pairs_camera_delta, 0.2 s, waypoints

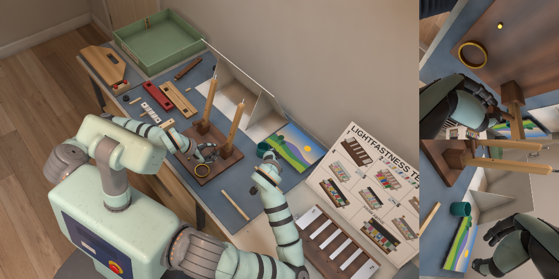R 239 85 1210, 59 26 76, -23 -85 47, 33, tips 13 17 104, 18 62 106, 3 62 105. L 20 35 1305, 80 -32 51, -13 -92 -37, 10, tips 14 -28 104, 18 -50 105, 2 -50 105. Base. Camera 1192, 1 -58 -81

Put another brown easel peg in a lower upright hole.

R: position x=+0 y=+0 z=+0 grip=-1 thumb thumb_x=+0 thumb_y=-1 thumb_z=+0 index index_x=+0 index_y=+0 index_z=+0 middle middle_x=+0 middle_y=+0 middle_z=+0 | L: position x=+7 y=-3 z=+5 grip=-10 thumb thumb_x=+0 thumb_y=-12 thumb_z=-4 index index_x=-1 index_y=+5 index_z=-1 middle middle_x=+1 middle_y=+5 middle_z=-2 | base forward=+0 left=+0 turn_left=+0.0
